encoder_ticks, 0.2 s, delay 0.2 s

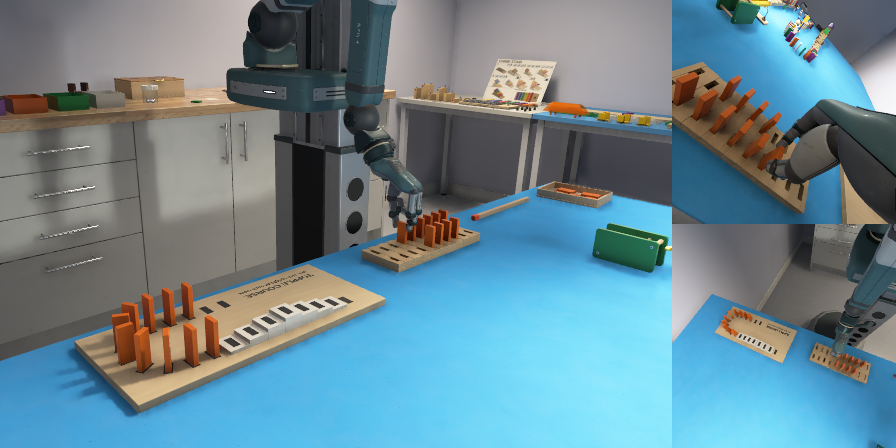R joints -89 54 131 -43 0, 55 419 61, 0 2 -100, 2 100 2, 9, tips 15 30 125, 16 63 126, 6 44 69. Torso joints 722. Base. Camera 956 1132 433, -67 -68 -31, -72 70 2
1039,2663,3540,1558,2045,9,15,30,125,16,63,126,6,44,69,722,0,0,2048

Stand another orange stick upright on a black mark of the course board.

1040,2536,3590,1634,2044,0,15,35,124,16,58,125,6,44,70,722,0,0,2048
